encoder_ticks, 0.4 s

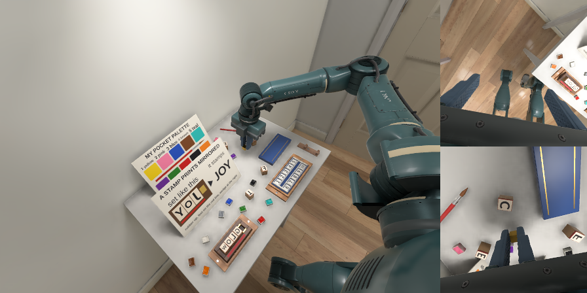R joints 96 89 -105 107 -89 78 -46, 373 -453 43, 4 7 -100, -90 44 -1, 13. L joints 118 39 -93 108 -65 97 -110, 394 134 252, 0 0 -100, 0 -100 0, 110. Torso joints 322. Base. Camera 291 24 623, 23 -59 -77, -96 -26 -8
3145,3058,853,3260,1032,2940,1521,13,3386,2487,993,3272,1309,3153,798,110,322,0,0,2048

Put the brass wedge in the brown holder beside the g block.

3155,3013,908,3430,1033,2994,1738,0,3386,2487,993,3272,1309,3153,798,110,322,0,0,2048
